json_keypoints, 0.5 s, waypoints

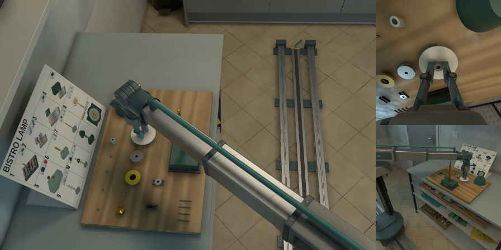R 611 738 61, 0 -1 -100, 93 -37 0, 19. Base. Camera -57 397 1218, 52 13 -85, 12 -99 -8
{"arm": {"points": [610.3, 738.9, 181.2, 592.2, 745.5, 61.1, 628.9, 731.0, 61.3]}, "base": [0.0, 0.0, 0.000]}

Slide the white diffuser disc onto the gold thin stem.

{"arm": {"points": [596.0, 698.6, 365.8, 582.4, 703.4, 245.7, 610.2, 692.4, 245.8]}, "base": [-0.1, 0.0, 0.000]}
